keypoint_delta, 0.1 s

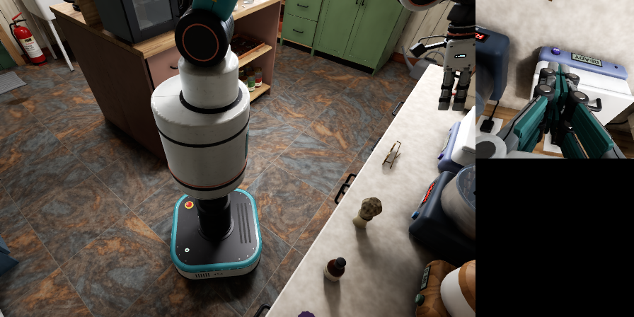R 530 359 513, 29 93 -22, 61 0 80, 0. Camera 539, 1 74 67, 100 -1 0

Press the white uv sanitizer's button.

R500500500
